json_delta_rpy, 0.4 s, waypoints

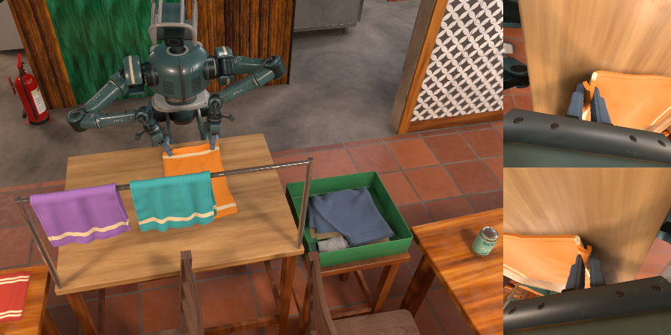R 380 -101 822, 30 42 -86, -94 -1 -34, 9. L 378 91 824, 33 -16 -93, 94 -1 33, 12. Base. Camera 1989 -109 2242, -70 17 -69, 22 98 1

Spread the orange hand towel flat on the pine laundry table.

{"right": {"position": {"x": -7.3, "y": 1.4, "z": 3.0}, "rotation": {"roll": 0.0, "pitch": 7.5, "yaw": -0.1}, "grip": 0.26}, "left": {"position": {"x": -7.3, "y": -1.3, "z": 3.2}, "rotation": {"roll": 0.3, "pitch": 8.0, "yaw": 0.0}, "grip": 0.26}}
